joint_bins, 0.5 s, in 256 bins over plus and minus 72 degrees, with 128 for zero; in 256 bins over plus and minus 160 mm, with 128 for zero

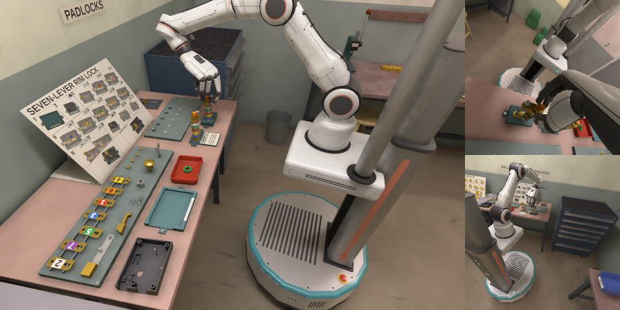R joints 0 39 72 -47 136 134, 573 -8 944, -2 1 -100, -100 9 2, 25, tips 22 43 176, 34 89 178, 9 90 178, -13 61 80, -31 60 72. Torso joints 476. Base. Camera 142 845 1443, 26 -72 -65, -93 -36 3

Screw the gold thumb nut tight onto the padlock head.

110 113 152 106 95 87 52 128 127 128 128 130 128 128 129 128 128 126 135 128 125 135 128 128 128 128
